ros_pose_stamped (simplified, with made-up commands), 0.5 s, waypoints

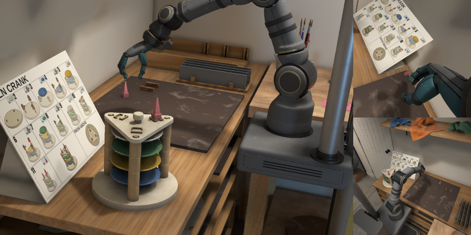R 560 0 1041, 2 2 -100, 93 38 3, 32, tips 13 17 104, 18 62 105, 4 62 105. Base. Camera -5 1542 1589, 24 -89 -39, -96 -28 6
pose: {position: {x: 0.5596, y: 0.0003, z: 1.0413}, orientation: {x: 0.558, y: 0.830, z: 0.015, w: 0.005}}
gripper: {position: 0.0319}
thumb: {thumb_x: 0.0126, thumb_y: 0.0172, thumb_z: 0.1045}
index: {index_x: 0.0182, index_y: 0.0618, index_z: 0.1055}
middle: {middle_x: 0.0038, middle_y: 0.0615, middle_z: 0.1048}
base: {forward: 0.0000, left: 0.0000, turn_left: 0.000}

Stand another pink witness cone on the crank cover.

pose: {position: {x: 0.6127, y: -0.1064, z: 1.0023}, orientation: {x: 0.782, y: 0.622, z: 0.011, w: 0.016}}
gripper: {position: 0.0322}
thumb: {thumb_x: 0.0127, thumb_y: 0.0172, thumb_z: 0.1045}
index: {index_x: 0.0182, index_y: 0.0619, index_z: 0.1054}
middle: {middle_x: 0.0038, middle_y: 0.0616, middle_z: 0.1048}
base: {forward: 0.0002, left: -0.0001, turn_left: 0.000}
